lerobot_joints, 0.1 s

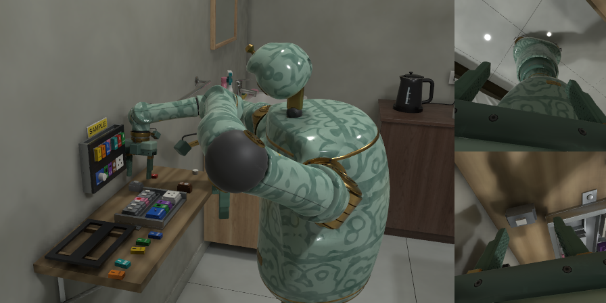R joints 91 77 -87 82 126 -94 -31, 479 -513 916, 8 16 -98, -89 46 1, 66. L joints 134 38 -87 136 -87 106 -115, 280 121 1112, 0 0 -100, 0 -100 0, 110. Torso joints 288. Base. Camera 410 1041 1567, -14 -93 -35, -99 15 2
{"right_j1.pos": 90.5, "right_j2.pos": 77.4, "right_j3.pos": -87.3, "right_j4.pos": 82.1, "right_j5.pos": 126.3, "right_j6.pos": -94.1, "right_j7.pos": -31.0, "right_grip.pos": 60, "left_j1.pos": 133.8, "left_j2.pos": 38.0, "left_j3.pos": -86.7, "left_j4.pos": 136.2, "left_j5.pos": -87.0, "left_j6.pos": 105.7, "left_j7.pos": -115.3, "left_grip.pos": 100, "t1.pos": 288.0, "forward.pos": 0.0, "left.pos": 0.0, "turn_left.pos": 0.0}

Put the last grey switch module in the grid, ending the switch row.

{"right_j1.pos": 89.6, "right_j2.pos": 75.9, "right_j3.pos": -87.2, "right_j4.pos": 79.3, "right_j5.pos": 125.5, "right_j6.pos": -92.6, "right_j7.pos": -33.2, "right_grip.pos": 60, "left_j1.pos": 133.7, "left_j2.pos": 38.0, "left_j3.pos": -86.8, "left_j4.pos": 136.1, "left_j5.pos": -87.1, "left_j6.pos": 105.7, "left_j7.pos": -115.4, "left_grip.pos": 100, "t1.pos": 288.1, "forward.pos": -0.1, "left.pos": -0.1, "turn_left.pos": 0.0}
